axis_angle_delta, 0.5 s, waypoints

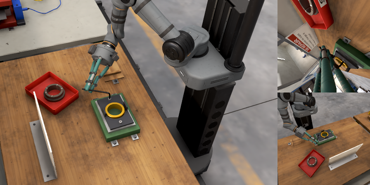R 559 11 95, 65 62 -44, -24 -39 -89, 12. Base. Camera 820 1041 1209, -30 -61 -73, -92 38 6

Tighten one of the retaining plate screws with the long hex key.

position: -1.1 -1.1 -0.1; rotation: -0.08 0.07 -0.99 5.1; gripper: 0.0
base: 0.0 0.0 0.0
